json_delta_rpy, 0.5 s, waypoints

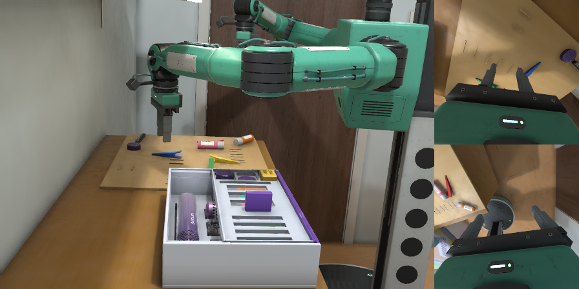R 459 -253 242, 0 0 -100, 0 -100 0, 110. L 623 269 104, 1 -3 -100, 49 -87 3, 46. Base. Camera 338 1508 448, 11 -95 -28, -99 -12 5

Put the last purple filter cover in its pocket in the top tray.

{"right": {"position": {"x": -0.3, "y": -1.0, "z": -0.2}, "rotation": {"roll": 0.1, "pitch": 0.0, "yaw": 0.0}}, "left": {"position": {"x": 131.1, "y": -147.8, "z": -12.3}, "rotation": {"roll": 2.4, "pitch": 0.3, "yaw": 12.0}}}
